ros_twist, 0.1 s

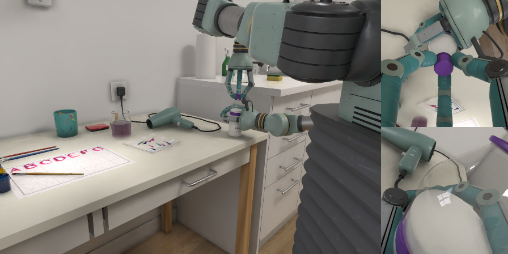R 684 260 71, 63 78 -1, 78 -63 0, 0, tips 0 -6 141, 5 2 141, -4 3 140. L 631 215 161, 0 0 -100, -65 -76 0, 21, tips 0 18 147, 17 -10 147, -16 -9 147. Camera -363 404 309, 96 -1 -27, -1 -100 1

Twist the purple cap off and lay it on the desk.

right_twist: {linear: {x: 0.000, y: 0.000, z: 0.000}, angular: {x: 0.00, y: 0.00, z: 0.00}}
right_gripper: {position: 0.046}
right_thumb: {thumb_x: 0.000, thumb_y: 0.000, thumb_z: 0.000}
right_index: {index_x: 0.000, index_y: 0.000, index_z: 0.000}
right_middle: {middle_x: 0.000, middle_y: 0.000, middle_z: 0.000}
left_twist: {linear: {x: 0.000, y: 0.000, z: 0.000}, angular: {x: 0.00, y: 0.00, z: 0.00}}
left_gripper: {position: 0.003}
left_thumb: {thumb_x: 0.000, thumb_y: -0.028, thumb_z: -0.024}
left_index: {index_x: -0.047, index_y: 0.024, index_z: -0.025}
left_middle: {middle_x: 0.043, middle_y: 0.016, middle_z: -0.027}
